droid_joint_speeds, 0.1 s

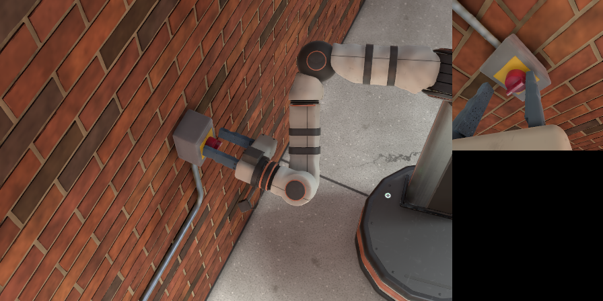R joints -34 91 103 7 -111 151, 310 -611 1045, -17 -99 0, 89 -15 43, 65. Torso joints 739. Camera 907 -303 2280, -43 -20 -88, -30 95 -6

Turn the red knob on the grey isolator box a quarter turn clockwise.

[-0.08, 0.16, 0.08, 0.18, -0.07, 0.14, 0.02, 0.000]
